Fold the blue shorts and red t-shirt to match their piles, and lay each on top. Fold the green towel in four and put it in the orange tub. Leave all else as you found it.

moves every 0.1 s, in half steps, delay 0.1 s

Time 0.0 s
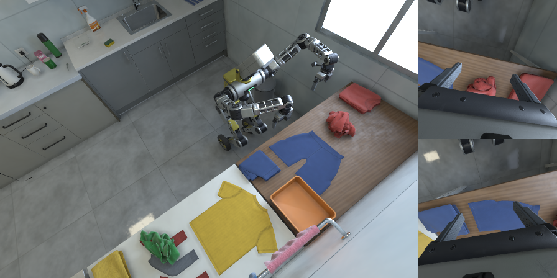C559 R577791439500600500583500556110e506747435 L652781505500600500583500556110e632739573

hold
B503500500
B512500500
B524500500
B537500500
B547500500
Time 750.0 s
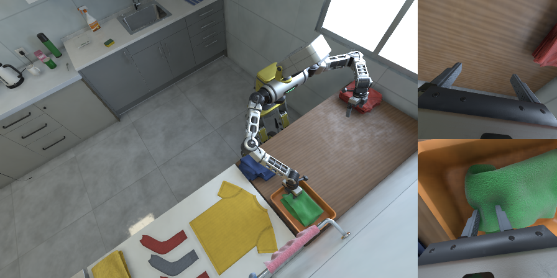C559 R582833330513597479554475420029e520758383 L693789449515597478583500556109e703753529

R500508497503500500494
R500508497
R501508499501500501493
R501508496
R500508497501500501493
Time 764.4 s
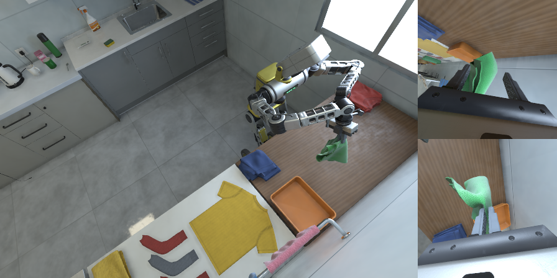C559 R635747374521593469552463423008e555718390 L651782416480560423597503477074e704761517

R503500497 L482496487492510500500
L490498493494506500500
hold
R500498500 L500500500500500500500
hold
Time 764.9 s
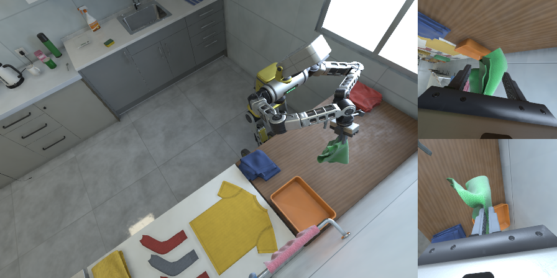C559 R636747373521593469552463423008e555718390 L647781413474554420595500469070e703763515

hold
hold
hold
hold
hold
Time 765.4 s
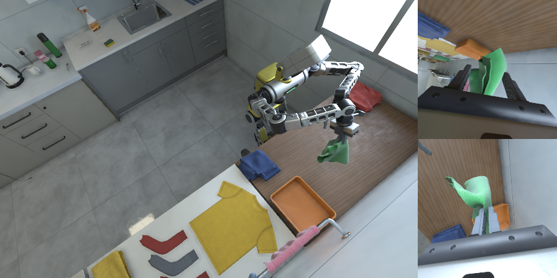C559 R636747373521593469552463423008e555718390 L647781413474554420595500469070e703763515

hold
hold
hold
hold
hold
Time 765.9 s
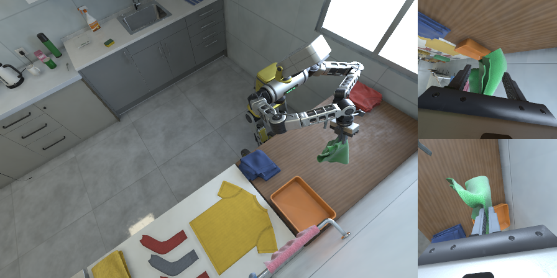C559 R636747373521593469552463423008e555718390 L647781413474554420595500469070e703763515

hold
hold
hold
hold
hold
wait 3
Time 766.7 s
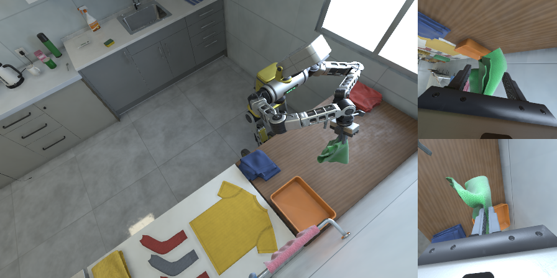C559 R636747373521593469552463423008e555718390 L647781413474554420595500469070e703763515

hold
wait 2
L500508492496502501496
L499516484492506503490
L499522479489508503500
L499524476487508504495
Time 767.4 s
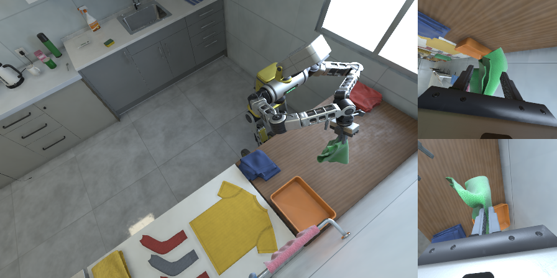C559 R636747373521593469552463423008e555718390 L647783412472552419594500467060e703764515

L497526475490506504500
L496524473493504504494
L491522469496502501500
L490522467499500499494
L487520465500500500500
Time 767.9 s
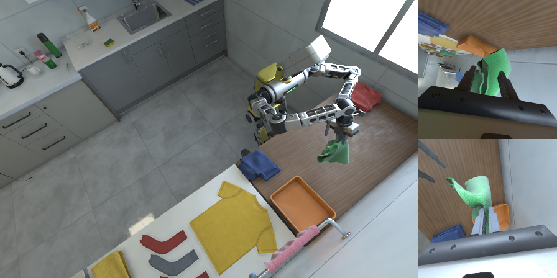C559 R636747373521593469552463423008e555718390 L646790404466544417593501463049e702770512

L484518465500500500497
L486516469
L490512476
L494506486
hold
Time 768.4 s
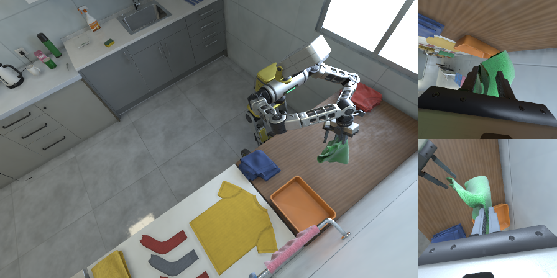C559 R636747373521593469552463423008e555718390 L642794396466544417593500462040e699775502

hold
hold
hold
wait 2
L500500500500500500486
hold
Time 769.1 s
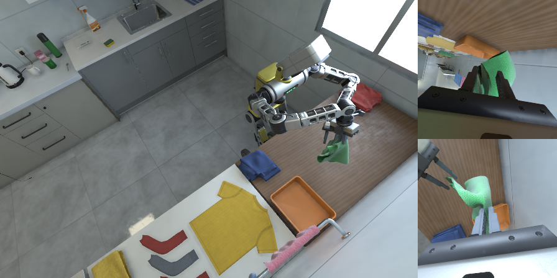C559 R636747373521593469552463423008e555718390 L642794395466544417593500463040e699775502

hold
hold
L500500500500500500487
hold
L500500500500500500487
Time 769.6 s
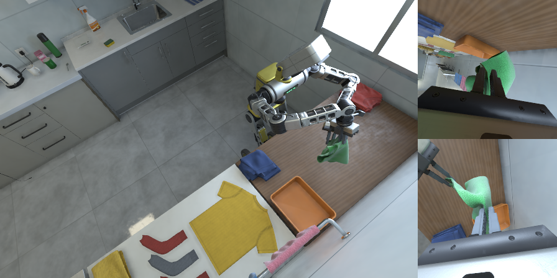C559 R636747373521593469552463423008e555718390 L642794395466544417593500463013e699775502

hold
hold
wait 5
R500500500501500499500 L506492503499504496500
L514484506499506490500
R500500500501500499500 L518482507497510486500
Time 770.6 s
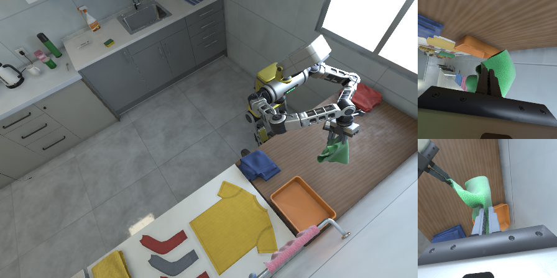C559 R636747373521593470552463423008e555718390 L643793395466544417592498461003e699774502

R500500500503498497500 L520480508497512483500
L524478507496512482500
R499500501503498497500 L525476508496514482500
R499500501501500496500 L528474511496516479500
R500500500501500496500 L528474511496516479500
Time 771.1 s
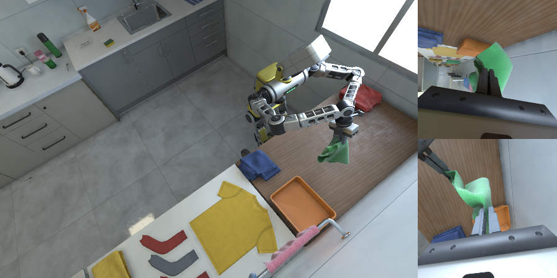C559 R635747373524593471552463423008e554719389 L649787398464547419585482451003e702765505

R499500499503498497500 L530472510494516477500
R500502500503498497500 L530472510496516476500
R500500500503498497500 L530470510496516476500
R500500500504498496500 L530468510496516476500e504470513
R500500500503498494500 L530468510496516476500e503474511
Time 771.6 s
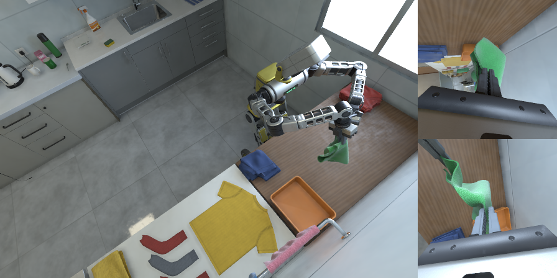C559 R635747373527593474552463423008e552720388 L657780401463552423571462441003e704757509

R499500501501498496500 L528468508497514477500
R499500501503500497500 L527468507497512477500
R500502500504498496500 L525468506499512479500
R500500500503498494500 L523466503500510480500
R500500500503498494500 L517468503501506482500
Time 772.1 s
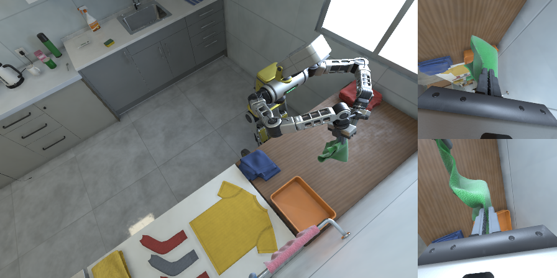C559 R635748373531592477552463423008e550721387 L665771403465558426554448434002e704752511

R501500501504498496500 L514466500501504482500
R501500501504498496500 L513466499503502483500
R501500501503498494500 L508468497503498486500
R500502503504498493500 L504466496504496487500
R500502503504498493500 L504464496506496489500
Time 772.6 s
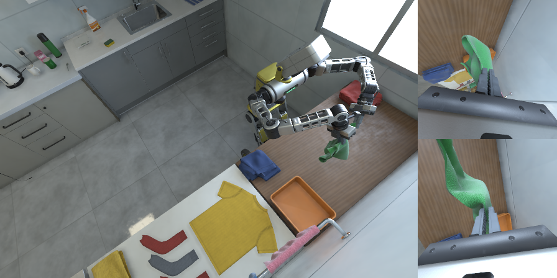C559 R636748374536591480552462423008e548722386 L668762402473564428545442432002e704747509

R501502501506496492500 L506464494507494487500
R504502504506496492500 L504462496507492487500
R501502504506496492500 L503462494507492490500
R501502504504496490500 L504460496507492490500e490462479
R501504504506496489500 L504460496508490489500
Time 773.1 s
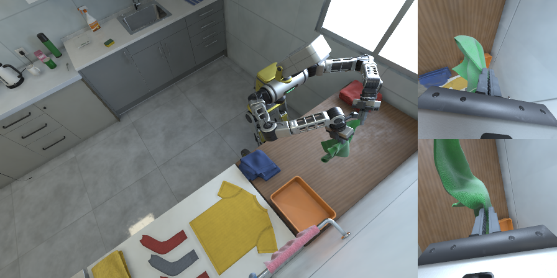C559 R636748375544589485551462423008e545725385 L669752401484571431543442431002e703739502

R503504506507496490500 L501458496510490490500
R503502506507496490500 L501458496508490492500
R503504506506494489500 L503460494508490492500
R501504504506494489500 L503460494508490492500
R501502504506496489500 L501460496508490492500
